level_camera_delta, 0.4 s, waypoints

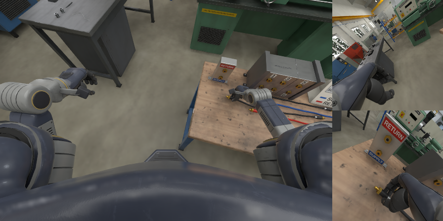R 423 683 390, -1 100 0, 27 0 96, 11, tips 16 32 125, 21 61 126, 4 57 125, -12 55 122, -28 55 109. L -298 424 293, 1 98 20, 0 20 -98, 25, tips 15 -27 124, 21 -67 125, 5 -67 125, -12 -68 121, -27 -70 109. Base. Head 0 66. Camera 1576, 0 91 41, 100 0 0

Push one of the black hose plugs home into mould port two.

R653496456499514500489t502525491i500487495m500493496r499497500l500500499 L500500500500500500501t500500500i500500500m500500500r500500500l500501501 B500500500 E500500
